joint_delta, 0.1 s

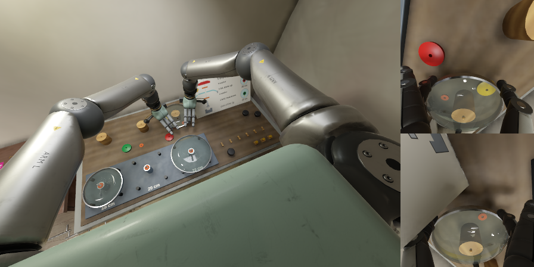R joints 86 18 -120 59 -56 14 -23, 648 -172 59, 3 8 -100, -94 35 0, 115, tips 0 -68 145, 23 102 130, 0 66 147, -23 101 131. L joints 81 -6 -116 40 -61 14 -14, 643 -8 58, 4 -8 -100, 92 40 1, 116, tips 0 68 145, 23 -100 131, 0 -66 147, -23 -102 129. Torso joints 816. Base. Camera 117 -27 729, 47 -20 -86, -38 -92 0

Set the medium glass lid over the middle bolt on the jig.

R481490496478513499494499t500501500i500501500m500499500r500503497 L480483485462513509489499t500500500i500498498r500500500 B500500500
